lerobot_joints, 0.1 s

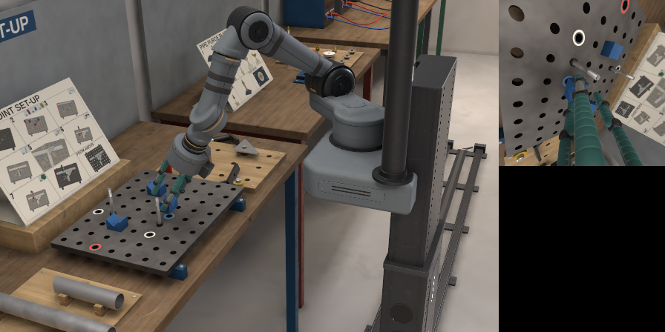R joints 43 -94 46 112 -93 27 -24, 546 167 87, 51 0 -86, 44 86 26, 52. Torso joints 860. Base. Camera -300 1414 917, 38 -81 -45, -91 -41 -4
{"j1.pos": 43.0, "j2.pos": -94.3, "j3.pos": 45.7, "j4.pos": 112.1, "j5.pos": -92.9, "j6.pos": 27.3, "j7.pos": -23.7, "grip.pos": 40, "t1.pos": 860.3, "forward.pos": 0.0, "left.pos": 0.0, "turn_left.pos": 0.0}

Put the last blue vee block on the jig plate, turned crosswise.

{"j1.pos": 42.7, "j2.pos": -93.8, "j3.pos": 46.1, "j4.pos": 112.0, "j5.pos": -92.5, "j6.pos": 26.8, "j7.pos": -23.8, "grip.pos": 32, "t1.pos": 860.4, "forward.pos": 0.0, "left.pos": -0.1, "turn_left.pos": 0.0}
